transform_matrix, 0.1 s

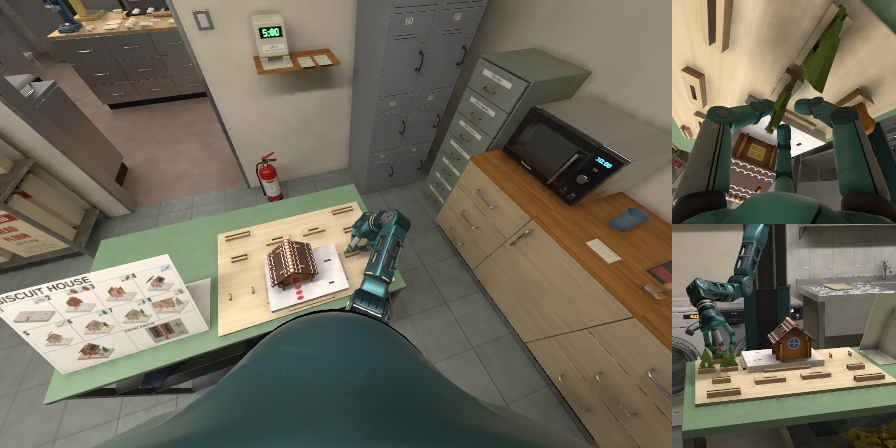R 541 -84 83, -5 34 -94, -96 -27 -5, 30, tips 0 -23 152, 20 12 152, -20 12 152. Base. Camera 104 -1 820, 59 -1 -81, -2 -100 0
matrix: 0.270 -0.962 -0.050 0.541 -0.901 -0.270 0.340 -0.084 -0.341 -0.047 -0.939 0.083; gripper: 0.030; thumb: 0.000 -0.023 0.152; index: 0.020 0.012 0.152; middle: -0.020 0.012 0.152
base: 0.000 0.000 0.000

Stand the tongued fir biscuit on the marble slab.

matrix: 0.270 -0.962 -0.046 0.540 -0.901 -0.269 0.339 -0.076 -0.339 -0.050 -0.940 0.061; gripper: 0.029; index: 0.020 0.012 0.153; middle: -0.021 0.012 0.152
base: 0.000 0.000 0.001
